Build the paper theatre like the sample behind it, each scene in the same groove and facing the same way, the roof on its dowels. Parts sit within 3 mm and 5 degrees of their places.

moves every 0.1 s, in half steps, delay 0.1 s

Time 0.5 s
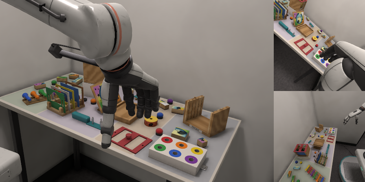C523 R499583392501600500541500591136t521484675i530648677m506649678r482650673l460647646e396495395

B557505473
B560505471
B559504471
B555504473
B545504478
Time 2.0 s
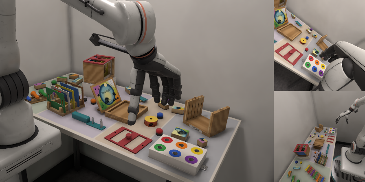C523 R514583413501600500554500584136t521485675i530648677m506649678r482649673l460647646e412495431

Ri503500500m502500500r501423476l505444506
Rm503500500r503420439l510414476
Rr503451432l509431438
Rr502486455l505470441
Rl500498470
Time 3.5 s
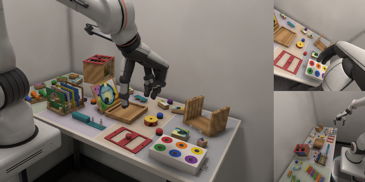C523 R507582431499600499572501569089t521510677i534618678m509623678r486557594l469556585e396494439

R469504560501538498500t500510500i500488500m500488500
R473504554500534500500t500510500i500488500m500488500
R479504539500526500500t500510500i500488500m500488500
R489502519501512498500t500510500i500488500m500488500
R497500505501504498500t500510500i500488500m500488500
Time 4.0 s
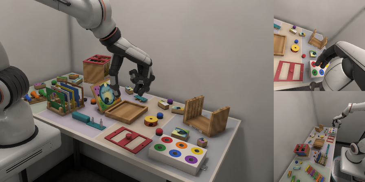C523 R500583445499600499590501544053t522526677i534598678m509603678r486557594l469556585e374497442

Rt500510500i500487500m500488500
Rt500510500i500488500m500488500
Rt500511500i500494500m500488500
Rt500511500i500497500m500494500
Rt500511500i500499500m500496500
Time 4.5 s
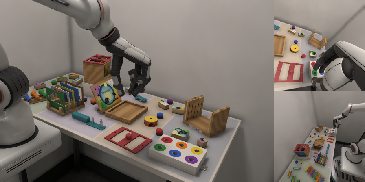C523 R500583445500600499590500543018t522543677i534582678m509583678r486557594l469556585e373498442

Rt500504499i499496499m500496499r500500499l501500499
Rt501513495i498492497m500491496r500500496l501500496
R501498503t500501500i500499500m500499500r501500500l501500500
R502496508t500507498i500498499m500498499r500500499l500500499
R506496525t501512497i500496498m500496498r500501496l500501497
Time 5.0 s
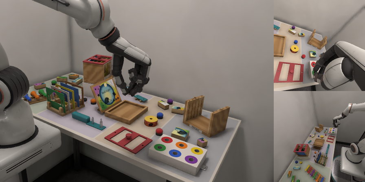C523 R500583446500600499590500543002t522554675i533577677m509577677r486557593l470556583e373498442

R512494547t499498502i501503501m500503501r500500501l500500501
R512492570t499493503r500500503
R512490593500500500500r500500503
R507490597500504500500r500500501
R499492588500510500500i500501500
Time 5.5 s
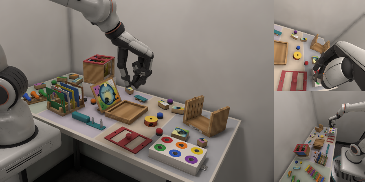C523 R503581466499600499591502542006t521553676i534580678m509580678r486557593l470556584e375497435

R495494571501516498500
R493498559501518498500
R491498553503520499500
R489498549502522501500
R487498548500524500500
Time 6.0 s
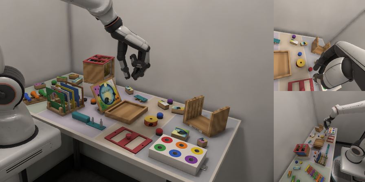C523 R501580481499600499596501527007t521553676i534581678m509580678r486557594l470556584e377497429

R487500548500526500500
R484500551500530500500
R480502553500534500500
R476502556500540500500
R470504561500546500500
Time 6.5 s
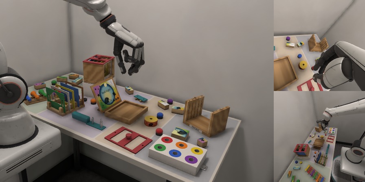C523 R497580495499600499600501499007t521553676i534581678m509580678r486557594l470556584e385496426

R463506566500554500500
R456508569500560500500
R449510570501566503500
R443512564501566503500
R441516556500566504500
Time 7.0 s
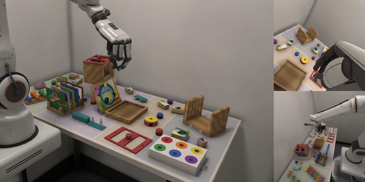C523 R485582513500600501584500446007t521553676i534581678m509580678r486557594l470556584e400494438

R440518550500566504500
R435520547500566504500
R430520542501566505500
R429522537501566505500
R427524533502566504500
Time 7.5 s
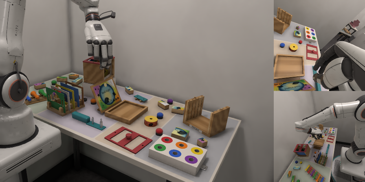C523 R468586526501600502536501407007t521553677i534581678m509580678r486557594l470556584e410497461

R421526530502566504500
R420528524501568505500
R416532520501568505500
R412536515502566504500
R412538508502560504500
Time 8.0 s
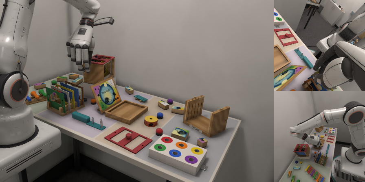C523 R446594534502600501474502403007t521553677i534581678m509580678r486557594l470556584e413502473

R417540502502554504500
R428538499504542505500
R451534496504524505500
R471528494504510505500
R488518497
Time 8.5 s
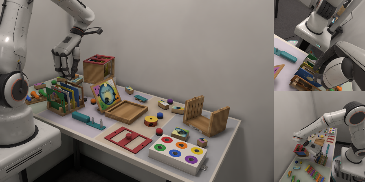C523 R428605535503600500441502419007t521553677i534581678m509580678r486557594l470556584e411502474

R497508498
R501502498
hold
hold
hold
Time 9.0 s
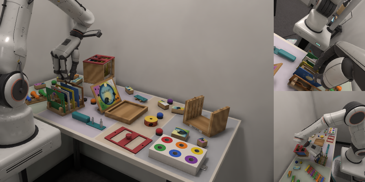C523 R427607535502600502441502419007t521553677i534581678m509580678r486557594l470556584e411502474

hold
R500498496
hold
R500496496
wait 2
R500504500500502500500
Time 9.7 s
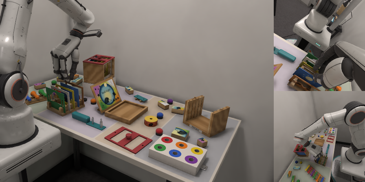C523 R427607535501600502441502419007t521553677i534581678m509580678r486557594l470556584e411502473

R501512503
R501520505
R500526504
R499530502
R501530498
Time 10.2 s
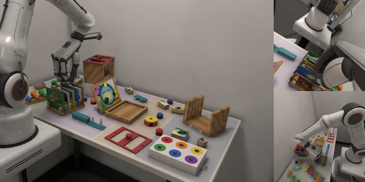C523 R427611536501600501440502420007t521553677i534581678m509580678r486557594l470556584e412503476

R499524497
R499514497
hold
hold
Rm501503501
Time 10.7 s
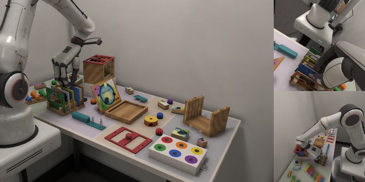C523 R427616536501600502440502420006t521553677i534581678m509579677r486557594l470556584e413504478

Rt500505500i500495500m500497501
Rm500497501
R502502497t500505500i500494500m500497501
Rt500502499i499499499m500500499
Rt501509497i499497498m500498498r500500497l500500498
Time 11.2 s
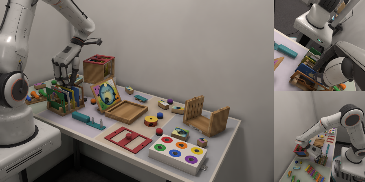C523 R427616536501600502440502420000t521555677i534576678m509576678r486557594l470556584e413504478

Rt502515494i498494497m500495497r500500496l501500496
Rt502515494m500494497r500500496l501501496
Ri498493498r500500496l501501496
Rr500500496l501501496
Rt501514496m499494498r500501496
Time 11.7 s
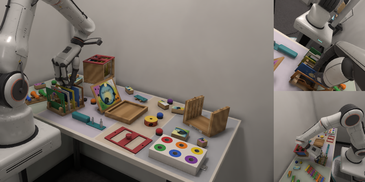C523 R427616536501600502440502420000t521557676i533576678m509576676r486557589l470556580e413504478

Rr499501496l500501497
Rr499501496l500501497
hold
R501498498t502514495r500501497l500501497
R501492498
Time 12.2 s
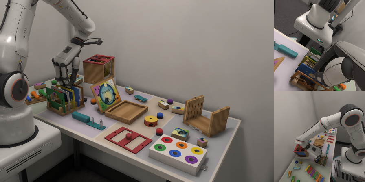C523 R427616536501600502440502420000t521557676i533576678m509576677r486558582l470558574e413504478

R499472497r500502498l500501498
R499446497
R501414498
R501390498r499502499
R515380495500500500500
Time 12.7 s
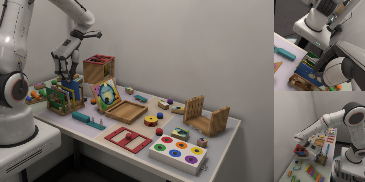C523 R427602536501600502440503420000t521558676i533576678m509576677r486560580l469559572e411501472

R540386491500496500500
R567412486497488501500
R584442485496476500500
R595464482496466500500
R602474482497460498500
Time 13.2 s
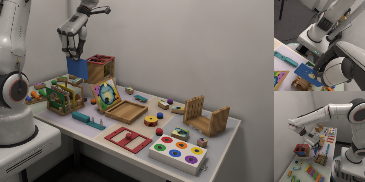C523 R442578533500600503452503412000t521558676i533576678m509576677r485561579l469559572e413501469

R608480479497452498500
R621484477497444498500
R632488474498436496500
R633492472498434496500
R630494473498434496500
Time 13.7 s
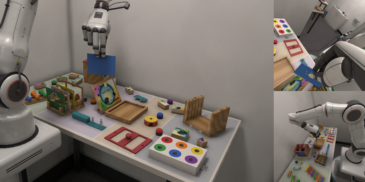C523 R474574527499600501500501400000t521558676i533576678m509576677r485561579l469559572e418502470

R635496473499432495500
R629498475499434495500
R628498474500432496500
R622498475501434494500
R619500476501436494500
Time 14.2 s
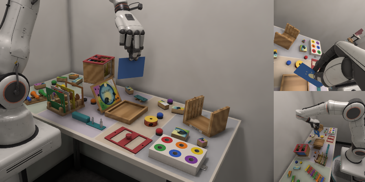C523 R505574521498600499554500416000t521558676i533576678m509576677r485561579l469559572e421501466

R619502476501436494500t501513495
R618504475501436494500
R618504475504436493500
R622504475504434493500
R615504476504438493500
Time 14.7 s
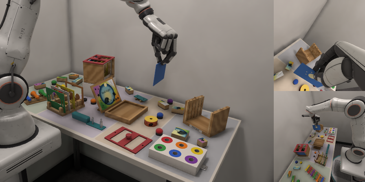C523 R541575515500600499594500467000t521557676i533576678m509576677r485561579l469559572e428501459

R608504476504442493500
R594504479504448493500
R584504480504454493500
R576504482504460493500
R571506482505462496500
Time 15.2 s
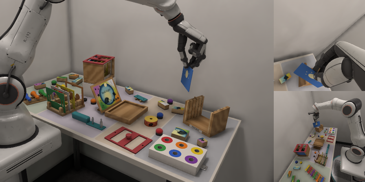C523 R565577510502600500599498513000t521557676i533576678m509576677r485561579l469559572e439505457

R570506484505462496500
R570508484503464495500
R567510486502466497500
R564512487504466498500
R558516486504470498500
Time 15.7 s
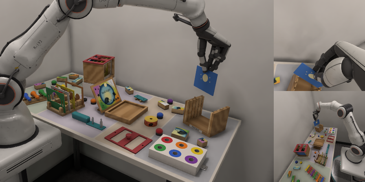C523 R584579506503600501589497546000t521557676i533576678m509576677r485561579l469559572e457517456

R549520488504478498500
R533520492504488498500
R514514497
R501506498501500498500
hold
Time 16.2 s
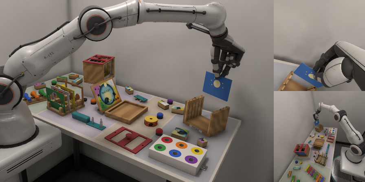C523 R596584504503600503579495561000t521557676i533576678m509576677r485561579l469559572e470531455

hold
hold
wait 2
R496498500
hold
R496496500
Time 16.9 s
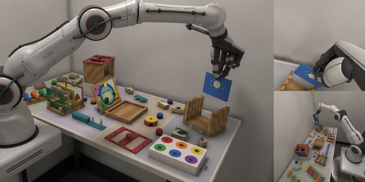C523 R596585504504600503579495561000t521557676i533576678m509576677r485561579l469559572e470530455

R496496500
hold
R496500500
R497506498501498498500t500513496i499494498m499493497
R497514498502498497500
R495518497502498497500
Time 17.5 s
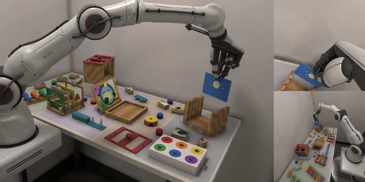C523 R595586504505600504579494562000t521557676i533576678m508575677r485561579l469559572e469529454

R495518497
R497514498
R497514501
R497512501
R497512501
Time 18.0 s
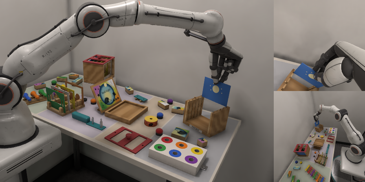C523 R595591504505600504578493562000t521557676i533576678m508575677r485561579l469559572e468528454

hold
hold
R497496498
hold
R498500499
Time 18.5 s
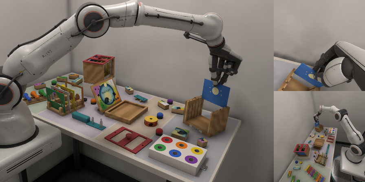C523 R595593504505600504578493562000t521557676i533576678m508575677r485561579l469559572e468528454

R497508501
R496524500
R496546500
R497564501
R498574499501500498500
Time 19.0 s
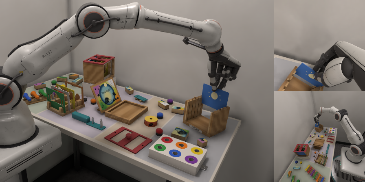C523 R595600504505600504578493562000t521557676i533576678m508575677r485561579l469559572e468529454

R498572499
R497552498
R496532500
R497510501
hold
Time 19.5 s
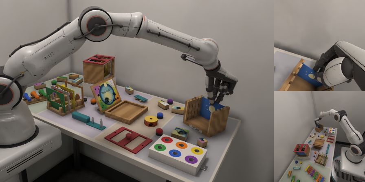C523 R595616504506600505578493562000t521557676i533576678m508575677r485561579l469559572e470531454

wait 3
Rt500510496i499496498m500495497
R497496498t500503499i500499499m500498499
R497494498t500499500i500501500m500501500
R498492499t500499500i500501500m500501500
R497490501t500498500i500502500m500502500
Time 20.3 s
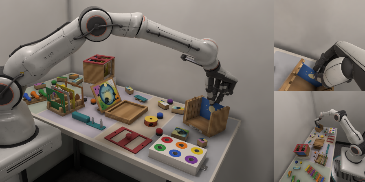C523 R595615504506600505578492562000t521556676i533577678m508576677r485561579l469559572e470531454

R497488501t500498500i500502500m500502500
R498486499t500495500i500506500m500505500r500499502l500499502
R497480498m500505500
R494460499r500497508l501497507
R486440501t501500500i500501500m501501500r500497513l502497511
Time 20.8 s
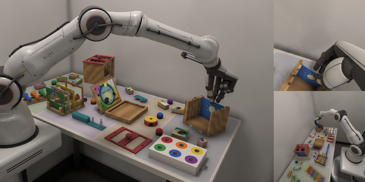C523 R595611504506600505578492562011t520550676i533583678m508582677r486560582l468558574e469530454

R461428502499504502500t501506499i500498500m501498500r500498510l501498509
R437428504499510502500t501502500i500499500m500499500r500500505
R421442507499518502500t501504499i500498499
R416462508499524502500t501510497i499495498m500496498r500501497l501501497
R419478507496528502500t500499500i500500501m501500500r500500501l501500500
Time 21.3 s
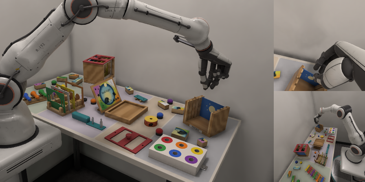C523 R584596505506600505583493556007t522554676i533582678m509582677r486557593l469555584e457516453

R422484505496530502500t500503499i500499500m500498499r500500499l501500499
R427488505498528503500t501507498i499496499m499496499r500500496l500501497
R432490504498526503500t501510497i499495498r500500496l501501496
R437494504496526502500t500505498m500497499r500500496l501501496
R436496506496528502500t499490503i501503501m501504502r500500503l500500502
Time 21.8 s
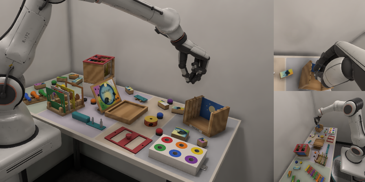C523 R562592507506600503595494530000t522563673i532578677m508576676r486558589l470557580e435502453

R433498507498530503500r500500503
R429498506499532502500
R420498506496536502500r500500503l500500502
R413498506496540502500
R397500508498548503500l500499502
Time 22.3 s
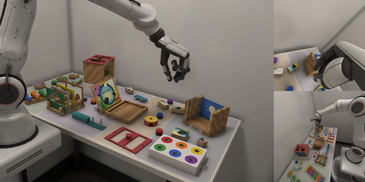C523 R545591508505600501600495503006t521553676i533580678m509580677r486557592l469556582e424498452

R383502509498554503500l501499501
R376504509498560503500l501499501
R376506509497560505500
R370510511499562506500
R370510511499564506500
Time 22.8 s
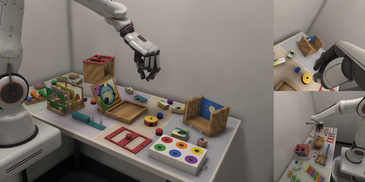C523 R515592511504600500589496454006t521553676i533581678m509581677r486557594l470555585e412496451

R373510510499564506500
R371512509499564506500
R371512509500562507500
R373514510500564507500
R373514510500564507500
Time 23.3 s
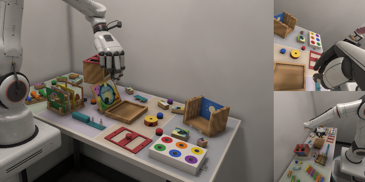C523 R476595514503600500542499409006t522553676i533581678m509581677r486557594l470555585e410496457

R371516509501566505500
R369516508501566505500
R369518508501566505500
R372518507501566505500
R377520508502564504500
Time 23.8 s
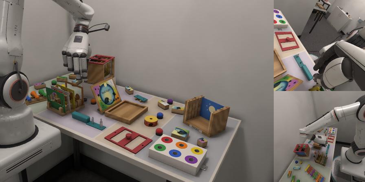C523 R445599517502600501488501401006t522553676i533581678m509581677r486557594l470555585e408497460

R386522507504556505500
R398524507504548505500
R428526504502534504500
R454526503501520505500
R478520501
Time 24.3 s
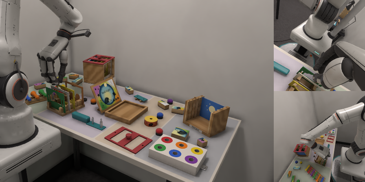C523 R416607519504600501442503419006t522553676i533581678m509581677r486557594l470555585e405496459

R493514500
hold
R501502498502500501500
hold
hold
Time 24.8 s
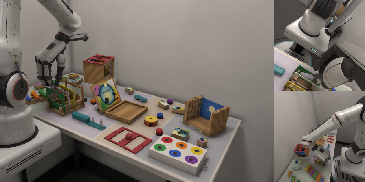C523 R414609519502600502440502420006t522553676i533581678m509581677r486557594l470555585e405497460

hold
hold
hold
R504500498
hold
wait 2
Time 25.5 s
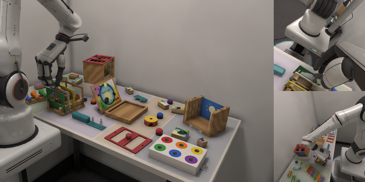C523 R414609519502600502440503420006t522553676i533581678m509581677r486557594l470555585e405497460

R499504497
R498512499
R498520499
R501526498
R502524497
R501514498
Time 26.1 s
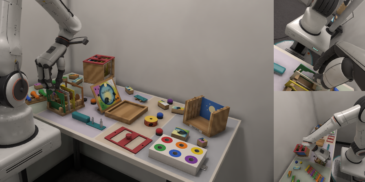C523 R414614519502600502440502420006t522553676i533581678m509581677r486557594l470555585e406497462

R501506498
R501500498502500501500
hold
Rt500502500i500499500m500498500
Rt500504500i500497500m500496500
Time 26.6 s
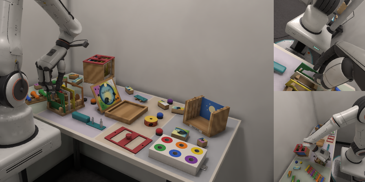C523 R414616519501600502440503420006t521553676i533581678m509580678r486557594l470555585e406497463

Ri500496500m500496500
Rt500504500i500496500m500495500
Rt500499500i500496500m499500500
Rt500501500i500501500m499500500
Rt500507498i499499499m500497499r500500498l500500499
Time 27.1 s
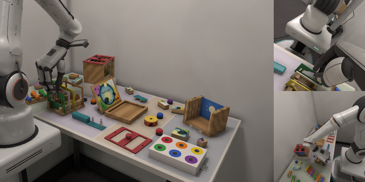C523 R414616519501600502440503420000t522555677i534576678m509577678r486557594l470555585e406497463

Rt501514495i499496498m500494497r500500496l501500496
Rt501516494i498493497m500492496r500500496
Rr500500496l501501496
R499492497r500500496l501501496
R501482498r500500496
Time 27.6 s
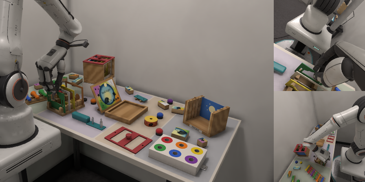C523 R414616519501600502440503420000t522558676i533576677m509576678r486557589l470556580e406497463

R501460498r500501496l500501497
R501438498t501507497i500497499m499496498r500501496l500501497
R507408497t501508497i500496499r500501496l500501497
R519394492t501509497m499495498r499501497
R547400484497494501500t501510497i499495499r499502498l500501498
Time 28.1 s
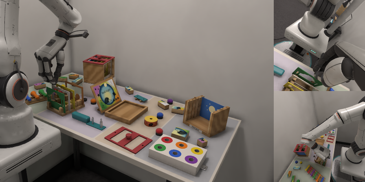C523 R415602519501600503441503420000t522562674i533575677m509574676r486558583l470557575e404496456

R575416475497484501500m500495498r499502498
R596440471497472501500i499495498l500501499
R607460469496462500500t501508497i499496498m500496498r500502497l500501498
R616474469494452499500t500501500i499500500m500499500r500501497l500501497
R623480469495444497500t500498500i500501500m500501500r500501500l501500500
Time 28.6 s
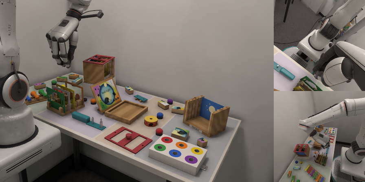C523 R434582513499600503457503410000t521562675i533574677m509573677r486560580l469559572e405495450

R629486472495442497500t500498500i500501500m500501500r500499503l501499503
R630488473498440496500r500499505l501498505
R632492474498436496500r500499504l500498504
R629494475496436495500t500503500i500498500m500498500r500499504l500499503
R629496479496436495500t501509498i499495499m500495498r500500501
